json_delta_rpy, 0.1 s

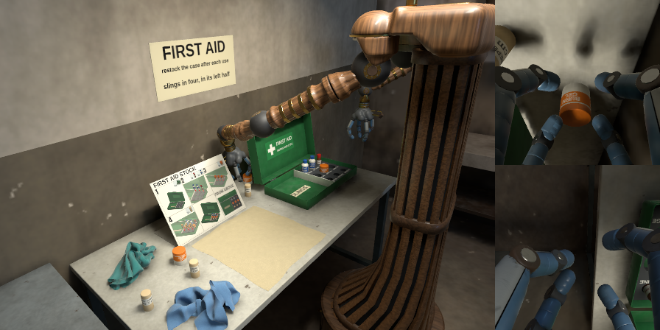R 348 -551 988, 0 0 -100, 79 62 0, 52, tips 0 -19 179, 52 0 179, 0 52 179, -17 0 179. L 803 93 880, -5 -29 -96, 76 61 -22, 64, tips 0 42 179, 42 0 179, 0 -42 179, -41 0 179. Base. Camera -279 1429 1678, 56 -73 -40, -81 -59 -5

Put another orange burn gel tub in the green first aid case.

{"left": {"position": {"x": 0.4, "y": -3.0, "z": -0.6}, "rotation": {"roll": -0.3, "pitch": -0.1, "yaw": 0.2}}}
